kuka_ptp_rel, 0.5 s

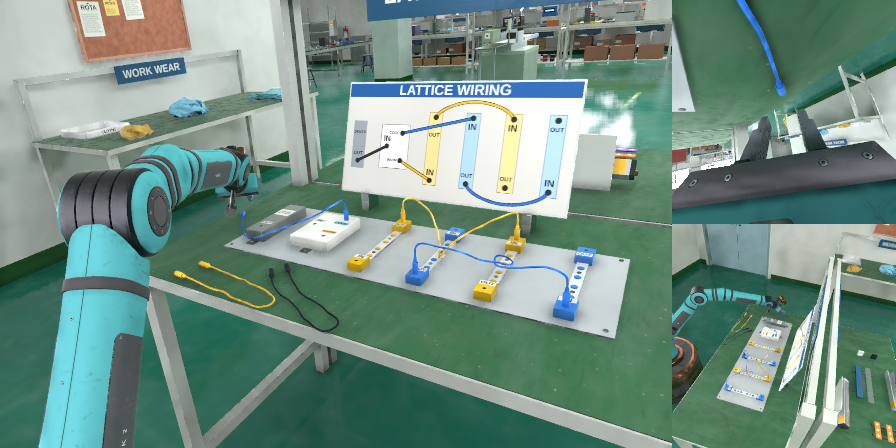R joints -18 36 68 20 27 -26, 1096 369 54, 67 38 -63, -49 87 0, 38. Camera -28 -393 503, 85 36 -39, 35 -93 -9

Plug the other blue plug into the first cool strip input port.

PTP_REL {A1 -0.21, A2 0.17, A3 0.33, A4 -0.86, A5 -0.67, A6 1.07}
